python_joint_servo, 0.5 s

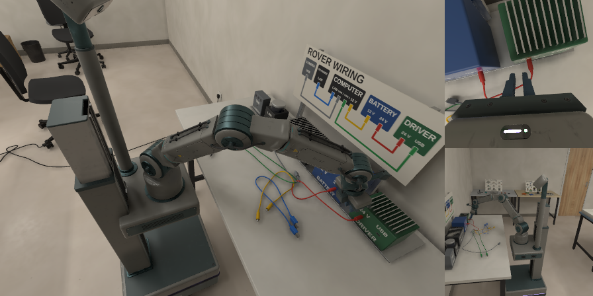R joints 53 43 25 72 -9 48 -23, 624 -399 889, 37 -6 -93, -17 -99 0, 14. Torso joints 384. Base. Camera 21 -631 1540, 31 67 -67, 92 -38 4
arm.servo_j([0.920, 0.755, 0.434, 1.249, -0.158, 0.839, -0.396])
arm.gripper.move(0.014)
torso.move(0.384)
base.move(0.000, 0.000, 0.000)

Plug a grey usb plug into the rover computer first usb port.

arm.servo_j([0.508, 0.501, 0.105, 1.608, -0.246, 0.690, 0.453])
